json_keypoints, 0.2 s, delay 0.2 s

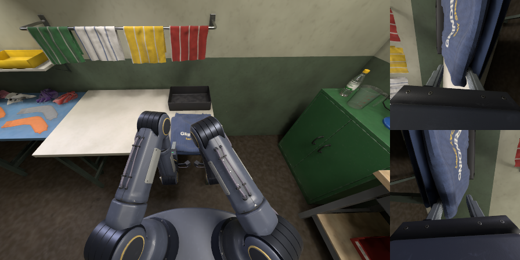R 527 -92 871, 96 2 -28, 28 0 96, 50. L 526 125 872, 96 2 -26, -26 0 -97, 50. Base. Head 0 49. Camera 49 0 1579, 66 0 -75, 0 -100 0
{"right": {"points": [411.7, -93.7, 904.5, 517.4, -91.7, 837.6, 536.7, -91.4, 905.1]}, "left": {"points": [409.8, 123.1, 903.2, 516.3, 125.4, 837.8, 534.8, 125.5, 905.8]}, "base": [0.0, 0.0, 0.000], "head": [-0.001, 0.851]}

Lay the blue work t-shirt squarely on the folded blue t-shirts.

{"right": {"points": [414.3, -93.5, 903.0, 519.1, -91.5, 834.3, 539.6, -91.2, 903.7]}, "left": {"points": [412.1, 123.2, 901.9, 517.9, 125.6, 834.7, 537.4, 125.7, 904.4]}, "head": [0.001, 0.851]}
